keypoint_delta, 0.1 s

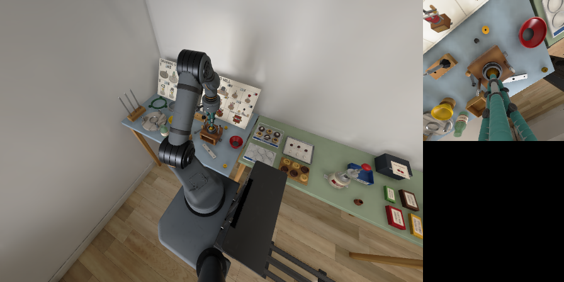R 0 695 619, 1 100 0, 93 -1 -36, 10. Camera 847, 0 83 56, 100 0 0

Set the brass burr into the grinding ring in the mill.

R500505500504499498496499502
